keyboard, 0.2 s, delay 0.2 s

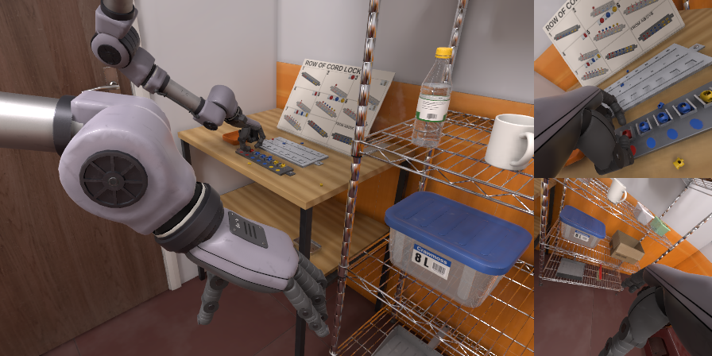R -13 303 277, 0 100 0, 98 0 17, 96, tips 15 -12 123, 26 105 124, 5 106 125, -16 106 122, -40 102 103. L -56 451 1101, 3 100 3, -66 4 -75, 7, tips 16 -30 108, 22 -62 109, 5 -43 74, -11 -40 66, -27 -38 59. Base. Camera 1273, 0 45 89, 100 1 0

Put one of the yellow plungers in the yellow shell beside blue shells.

L> r5 x1
